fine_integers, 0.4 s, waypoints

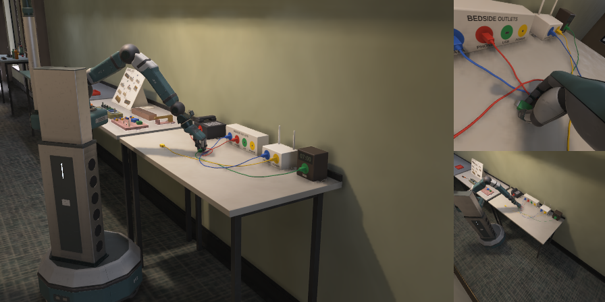R 136 -625 17, 32 3 -95, -36 -92 -15, 5, tips 15 34 124, 15 64 125, 7 44 68. Base. Camera -1958 -1441 683, 91 29 -29, 31 -95 0
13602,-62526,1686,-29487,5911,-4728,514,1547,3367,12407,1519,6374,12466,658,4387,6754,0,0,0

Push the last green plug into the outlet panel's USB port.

13170,-63099,1590,-28859,9281,-7662,0,1648,3815,12307,1579,6066,12428,653,4391,6772,-34,0,3
